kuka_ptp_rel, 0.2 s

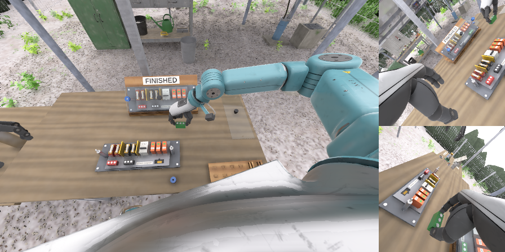R joints 81 45 -95 115 71 -44 7, 411 -80 144, 0 0 -100, 39 92 0, 21, tips 15 22 124, 18 72 126, 7 45 63. L joints 62 99 -59 119 100 -50 -11, 388 400 264, 1 0 -100, -87 50 -1, 66, tips 15 -6 124, 21 -88 125, 4 -87 125. Torso joints 385. Base. Head -18 57. Camera 110 -22 588, 52 -17 -84, -31 -95 0

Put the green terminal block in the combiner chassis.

R: PTP_REL {A1 -1.79, A2 -7.03, A3 0.29, A4 2.77, A5 -7.78, A6 -3.42, A7 9.20}
R: GRIP(5.9)
L: PTP_REL {A1 0.01, A2 0.00, A3 0.03, A4 0.05, A5 -0.05, A6 -0.02, A7 0.08}
L: GRIP(66.4)
